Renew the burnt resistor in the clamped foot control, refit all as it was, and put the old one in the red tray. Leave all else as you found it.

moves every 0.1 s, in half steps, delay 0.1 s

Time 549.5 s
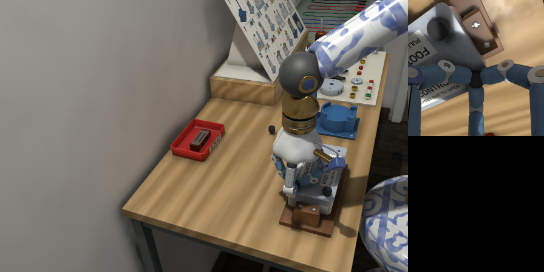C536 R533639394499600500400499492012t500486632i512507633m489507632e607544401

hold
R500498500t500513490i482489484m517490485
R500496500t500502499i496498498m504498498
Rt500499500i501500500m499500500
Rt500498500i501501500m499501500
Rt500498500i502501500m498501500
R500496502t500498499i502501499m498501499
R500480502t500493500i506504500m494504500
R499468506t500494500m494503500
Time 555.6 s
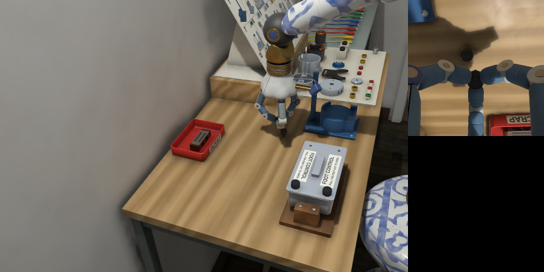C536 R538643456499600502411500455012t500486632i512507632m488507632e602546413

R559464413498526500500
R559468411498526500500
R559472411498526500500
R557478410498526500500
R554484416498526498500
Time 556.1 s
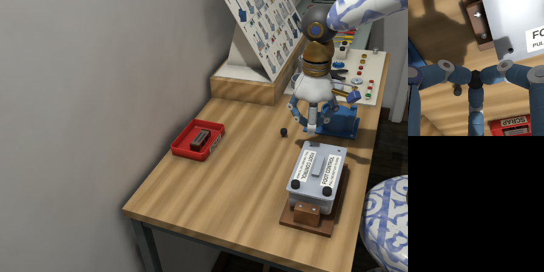C536 R553634432498600501402498478012t500486632i512507632m488507632e625544394

R544494432498520498500
R531502454498514500500
R515504477496508499500
hold
hold
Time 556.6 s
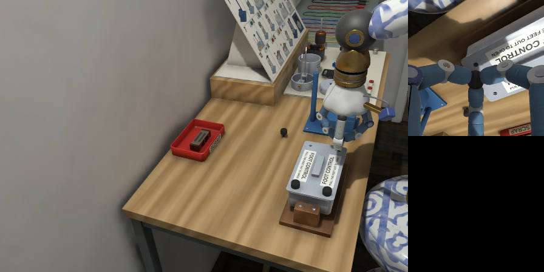C536 R562633418498600501400499492012t500486632i512507632m488507632e634546388

hold
R500500500
R500504500
R500508500
R498510500
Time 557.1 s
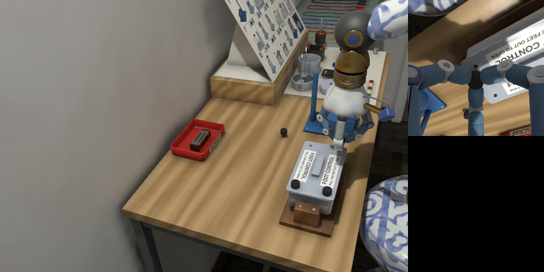C536 R562634419499600500400499492012t500486632i512507632m488507632e633546388

R500510500
R500510500
R500510500
R500510500
R500508500
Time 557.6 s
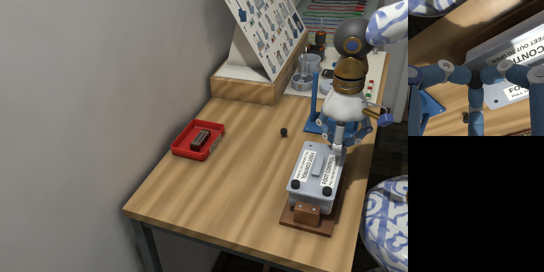C536 R562637418499600500400499492012t500486632i512507632m488507632e632545389

R500508500
R500510500
R500510500
R500508500
R500506500
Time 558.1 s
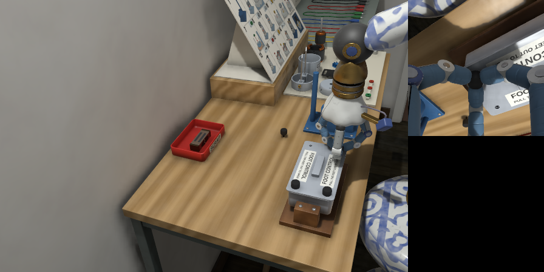C536 R562639419499600500400499492012t500486632i512507632m488507632e631545389

hold
R500500500
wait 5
R500504500t500517487i477486478m522486479
R500508500t500519484i475485473m525485474
R500512500t500520484i474485473
R500516500m526484473
R500520500
R500522500
hold
R500520500
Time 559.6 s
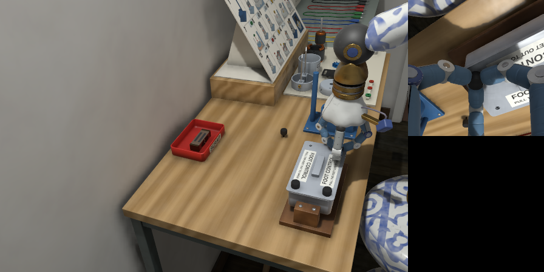C536 R562640419498600500400498492012t500486631i512507632m488507632e631545389

R500514500
R500508500
R500502500
R500498500
R500496500
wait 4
R500500500
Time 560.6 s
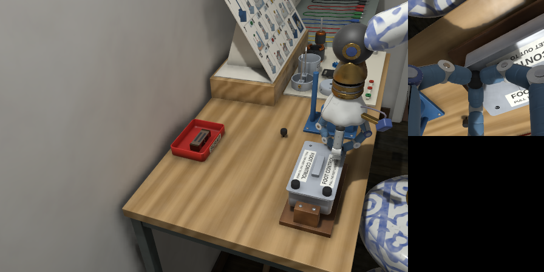C536 R562639419499600500400499492012t500486632i512507633m488507633e631545389

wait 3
R500498500t500513491i482490485m518490485
R500496500t500502499i496498498m504498498
Rt500499500i501500500m499500500
Rt500498500i501501500m499501500
Rt500498500i502501500m498501500
R500496500t500497499i502501499m498501499
R500482500t500493499i506504499m494504499
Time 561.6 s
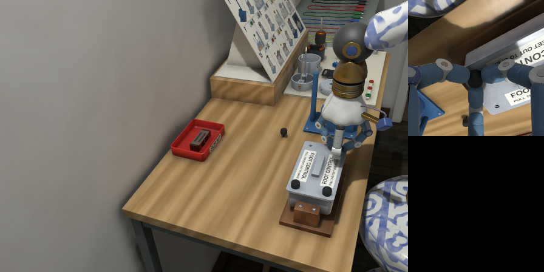C536 R562639419499600500400499492017t500483632i514508633m486508633e632545389

R500468502t500494500i506504500
R493472515500494500500
R482486533500488500500
R471504555500482498500
R463516572502478498500
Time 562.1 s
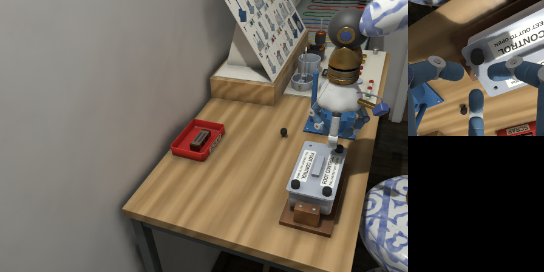C536 R558634426499600500401499484030t500477632i520512633m481511632e628544393

R459524581502474500500
R457528582500472502500
R457530582502472500500
R459534583502472500500
R460538579502474502500
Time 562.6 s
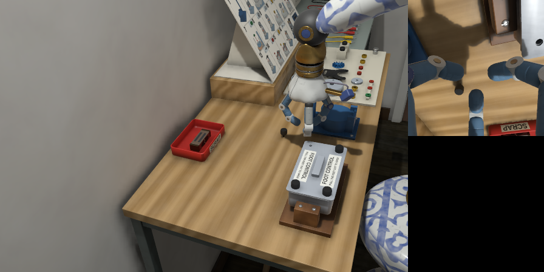C536 R547641448500600500409500459030t500477632i520512633m480512632e608544408

R463540574502476502500
R471538557502478500500
R479532540502484500500
R489520520
R497506505502498500500
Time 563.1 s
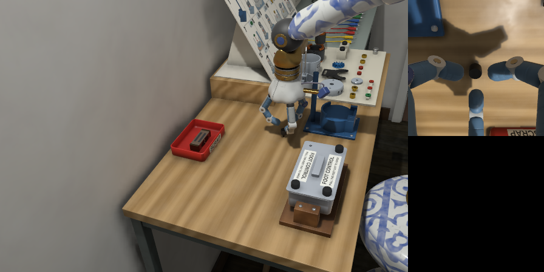C536 R540650462500600500417500444030t500477632i520512633m480512632e597548419

hold
hold
R498510500500500502500
R496520501
R496524501
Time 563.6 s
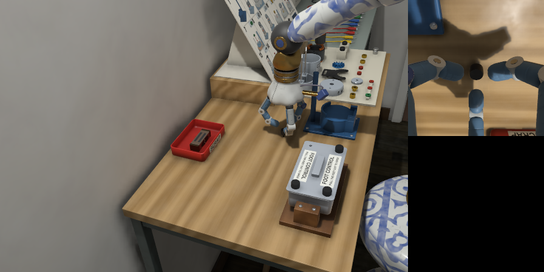C536 R539653462499600500417500444030t500477632i520512633m480512632e596549420

R498520500
R500512500
hold
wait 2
Rt500506500i495497500m504498500
hold
